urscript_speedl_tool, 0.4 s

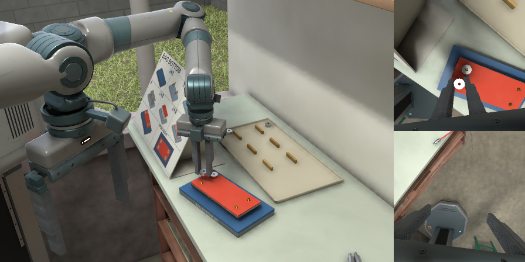R -190 457 531, 0 100 0, -57 0 -83, 128. L -18 729 1037, 0 100 0, 93 0 -36, 23. Camera 809, -3 50 87, 100 5 0

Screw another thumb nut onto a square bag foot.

speedl(in_tool([0.000, 0.000, 0.000, 0.00, 0.00, 0.00]), a=5) # right
rq_move(0) # right
speedl(in_tool([0.000, 0.001, 0.002, -0.02, 0.01, -0.03]), a=5) # left
rq_move(255) # left
